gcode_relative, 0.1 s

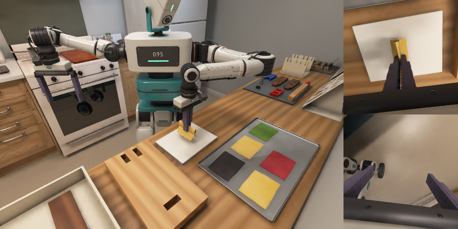R 317 -409 197, 0 0 -100, 0 -100 0, 128. L 368 136 78, 0 0 -100, 68 -73 0, 4. Base. Camera 1004 86 565, -84 -2 -55, -2 100 -1

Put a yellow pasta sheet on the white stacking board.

T2 G91 G1 X1.1 Y0.1 Z-3.5 A0.0 B0.0 C0.3 S6.3
